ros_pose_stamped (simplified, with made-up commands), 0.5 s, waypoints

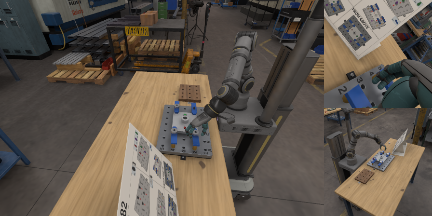R 330 381 104, 0 0 -100, 95 32 0, 43, tips 13 12 104, 20 66 106, 5 67 105. Base. Camera 417 882 633, 10 -78 -61, -99 -12 -1
pose: {position: {x: 0.3304, y: 0.3812, z: 0.1036}, orientation: {x: 0.584, y: 0.812, z: 0.000, w: 0.002}}
gripper: {position: 0.0425}
thumb: {thumb_x: 0.0129, thumb_y: 0.0116, thumb_z: 0.1045}
index: {index_x: 0.0204, index_y: 0.0664, index_z: 0.1056}
middle: {middle_x: 0.0052, middle_y: 0.0671, middle_z: 0.1052}
base: {forward: 0.0000, left: 0.0000, turn_left: 0.000}

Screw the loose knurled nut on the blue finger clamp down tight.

pose: {position: {x: 0.3304, y: 0.3687, z: 0.1174}, orientation: {x: 0.287, y: 0.958, z: 0.000, w: 0.001}}
gripper: {position: 0.0429}
thumb: {thumb_x: 0.0130, thumb_y: 0.0112, thumb_z: 0.1045}
index: {index_x: 0.0204, index_y: 0.0662, index_z: 0.1056}
middle: {middle_x: 0.0052, middle_y: 0.0668, middle_z: 0.1051}
base: {forward: 0.0000, left: 0.0001, turn_left: 0.000}
